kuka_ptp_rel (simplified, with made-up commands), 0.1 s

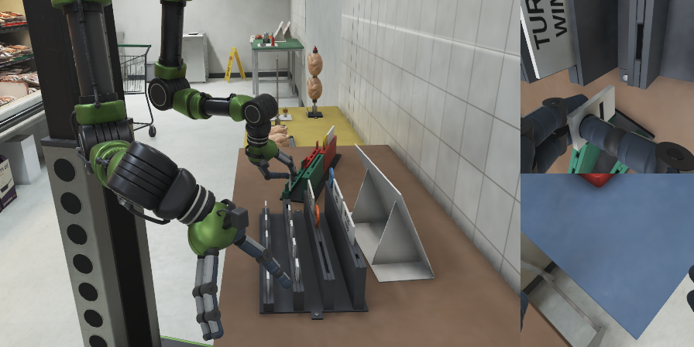R joints 47 1 104 49 -88 63, 493 -503 213, 51 -27 -81, -46 -89 0, 126, tips 0 -75 146, 12 74 147, -12 74 147. L joints -19 -19 113 -6 -106 34, 375 197 115, 49 31 -81, -83 -12 -54, 0, tips 0 -11 133, 12 -23 149, -12 -23 149. Torso joints 838. Base. Camera 666 -1011 622, -27 89 -37, 96 28 -2

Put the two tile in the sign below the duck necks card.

R: PTP_REL {A1 -0.04, A2 0.05, A3 -0.08, A4 -0.02, A5 0.04, A6 0.01}
L: PTP_REL {A1 5.83, A2 -0.65, A3 0.82, A4 -0.95, A5 0.75, A6 -6.81}
